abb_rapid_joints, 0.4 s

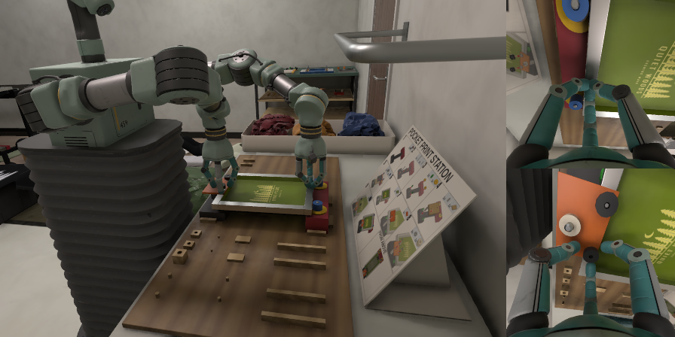R joints 102 11 -113 119 -112 78 -81, 365 -7 106, 0 0 -100, 96 -27 0, 36, tips 0 -26 147, 22 13 147, -23 13 147. L joints 98 2 -126 52 -83 81 -126, 625 48 97, 0 0 -100, -81 -59 0, 0, tips 0 4 146, 5 -5 146, -5 -5 146. Torso joints 327. Base. Camera 661 -829 521, -21 90 -39, 98 21 -6
T_ROB_R: MoveAbsJ [102.3,11.1,-113.3,119.1,-111.6,78.1,-81.0], vmax, fine, tool0;
T_ROB_R: g_MoveTo 36.4;
T_ROB_R: Set_thumb [0.0,-26.2,146.7];
T_ROB_R: Set_index [22.5,13.4,147.0];
T_ROB_R: Set_middle [-22.5,13.3,146.7];
T_ROB_L: MoveAbsJ [98.0,1.8,-126.0,51.6,-82.9,80.6,-125.8], vmax, fine, tool0;
T_ROB_L: g_MoveTo 0.0;
T_ROB_L: Set_thumb [0.0,3.8,146.1];
T_ROB_L: Set_index [5.4,-4.9,146.0];
T_ROB_L: Set_middle [-5.4,-4.9,146.0];
Set_torso [326.9];
Set_base [0.0,0.0,0.0];

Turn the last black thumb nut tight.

T_ROB_R: MoveAbsJ [106.7,9.0,-118.4,119.0,-106.5,70.4,-135.9], vmax, fine, tool0;
T_ROB_R: g_MoveTo 29.1;
T_ROB_R: Set_thumb [0.0,-21.2,146.7];
T_ROB_R: Set_index [17.5,10.4,147.0];
T_ROB_R: Set_middle [-18.5,10.3,146.7];
T_ROB_L: MoveAbsJ [97.6,1.8,-126.1,51.5,-83.0,80.5,-125.8], vmax, fine, tool0;
T_ROB_L: g_MoveTo 23.2;
T_ROB_L: Set_thumb [0.0,-16.3,133.7];
T_ROB_L: Set_index [-18.6,10.3,126.9];
T_ROB_L: Set_middle [18.6,10.4,127.0];
Set_base [0.0,-0.2,0.0];
